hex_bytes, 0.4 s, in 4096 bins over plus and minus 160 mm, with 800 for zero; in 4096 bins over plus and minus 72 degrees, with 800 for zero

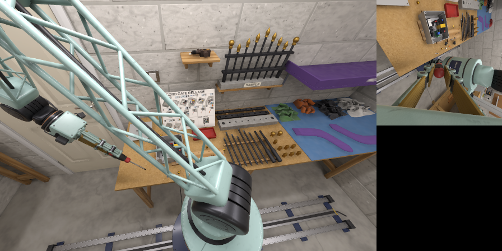R -347 554 341, 67 74 -11, 70 -67 -26, 32. Base. Head -51 47. Camera 1652, 0 73 68, 100 0 0

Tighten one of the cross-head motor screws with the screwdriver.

9149097FE9547BA5FEFF8800800800800800
